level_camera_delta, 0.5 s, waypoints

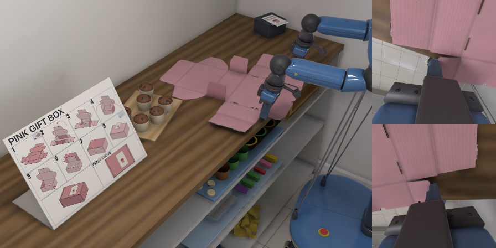R 473 1064 1855, -13 99 9, 46 -2 89, 0. L 295 1063 1509, -15 99 6, 46 2 89, 0. Base. Camera 1105, 0 59 81, 100 0 0

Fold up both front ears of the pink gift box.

R504507509497500502501 L496509491502500498501 B500501500
